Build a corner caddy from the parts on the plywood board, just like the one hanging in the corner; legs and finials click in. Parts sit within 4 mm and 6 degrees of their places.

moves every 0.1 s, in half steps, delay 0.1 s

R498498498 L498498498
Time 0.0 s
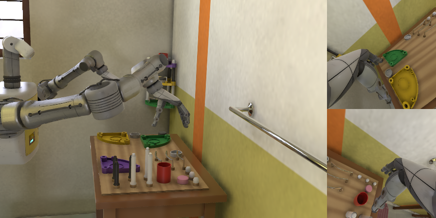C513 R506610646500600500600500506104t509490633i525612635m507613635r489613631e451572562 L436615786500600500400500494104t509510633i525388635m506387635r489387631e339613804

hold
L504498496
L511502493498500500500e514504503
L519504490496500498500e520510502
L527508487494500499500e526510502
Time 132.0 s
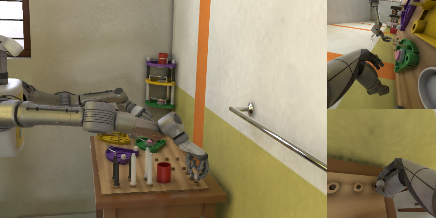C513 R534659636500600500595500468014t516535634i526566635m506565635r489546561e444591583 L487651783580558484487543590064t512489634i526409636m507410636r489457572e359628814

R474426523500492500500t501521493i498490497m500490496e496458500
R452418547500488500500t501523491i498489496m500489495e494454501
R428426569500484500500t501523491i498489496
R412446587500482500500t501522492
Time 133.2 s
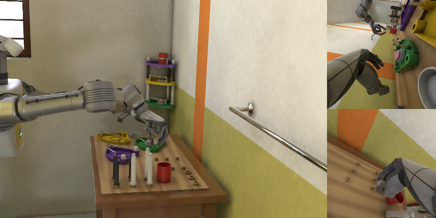C513 R490639681501600500600499504013t516536633i526565635m507566635r489547560e443575592 L487651783580558484487543590064t512489634i526409636m507410636r489457572e359629814

R403502598500476502500t500519493e509492575
R401502600500476502500t500520493
R401500598500476502500t500520493
R403502596502478502500t500520493
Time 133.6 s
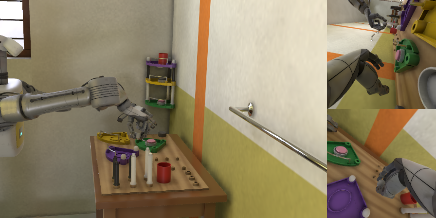C513 R469640701501600500598499522013t516536633i526565635m506566635r489547560e445573607 L487651783580558484487543590064t512489634i526409636m507410636r489457572e359629814

R405504595502480500500t500520493e497502593
R405518595502480500500t500520493
R410534589500482500500t499520493
R430556567500486502500t499520493
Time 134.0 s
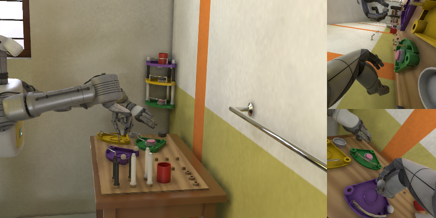C513 R449642722501600500593499536013t516536633i526565635m506566635r489547560e445574626 L487651783580558484487543590064t512489634i526409636m507410636r489457572e359628814

R452570545502490500500t499520493
R476562520502494500500t499520493e501544528
R490544505502496500500t499520493e501530512
R498522498t499520493e502518502
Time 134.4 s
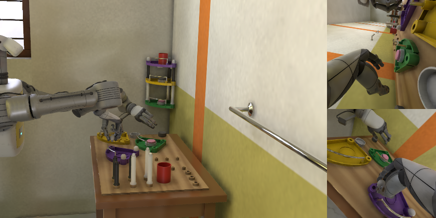C513 R439655733500600499590500543013t516536633i526565635m506566635r489547560e444583639 L487651783580558484487543590064t512489634i526409636m507410636r489457572e359628814

Rt499520493
Rt499520493
Rt499520493
Rt498520493
Rt498520493
Rt498520493
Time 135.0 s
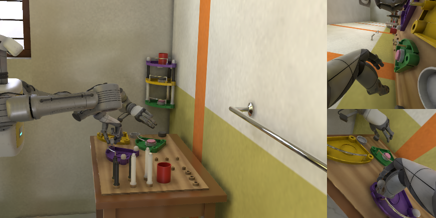C513 R439658733500600500590500544013t516536633i526565635m506566635r489547560e444585639 L487651783580558484487543590064t512489634i526409636m507410636r489457572e359628814

Rt498520493
Rt498520493
R496498498t498519493
R492500499t498519493
R492504499t498520493
R496508498t498520493
R500508498t498520493
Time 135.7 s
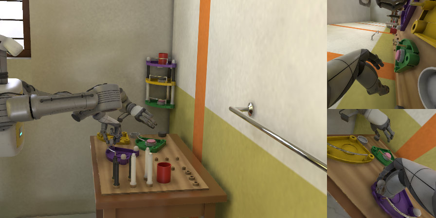C513 R438658733500600500590500544013t516536633i526565635m506566635r489547560e444585639 L487651783580558484487543590064t512489634i526409636m507410636r489457572e359628814

R500508498t497520493
R498508498t497520493
R498506498t497520493
R500504498t497520493
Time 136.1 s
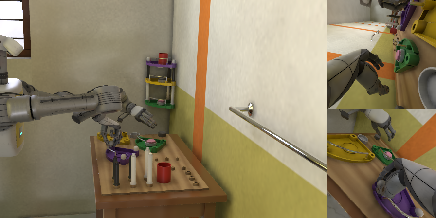C513 R438660733500600500590500544013t516536633i525565635m506566635r489547560e444587639 L487651783580558484487543590064t512489634i526409636m507410636r489457572e359628814

Rt497520493
Rt497520493
Rt497520493
Rt497520493
Rt496520493
Rt496520493
Rt496520493
Rt497515495i499493498m500491497
Rt499505499i500498500m500497499
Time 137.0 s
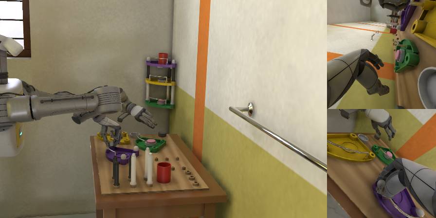C513 R438661733500600500590500544013t516536633i526565635m506566635r489547560e444588639 L487651783580558484487543590064t512489634i526409636m507410636r489457572e359628814

Rt500499500i500501500m500501500
hold
Ri500501500m500501500
Rt500500499i500501500
